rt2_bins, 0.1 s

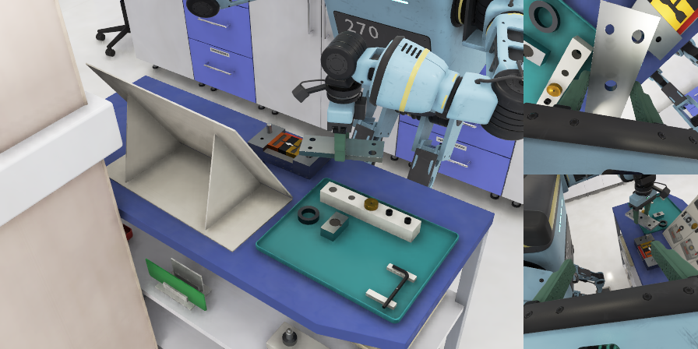R 262 -233 349, 8 88 -46, 100 -8 2, 110. L 437 118 102, -1 1 -100, -89 -45 0, 58. Base. Camera 1270 663 839, -57 -53 -63, -65 76 -6

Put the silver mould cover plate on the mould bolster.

0 128 128 128 128 128 128 0 124 116 128 127 128 102 149 128 128 128
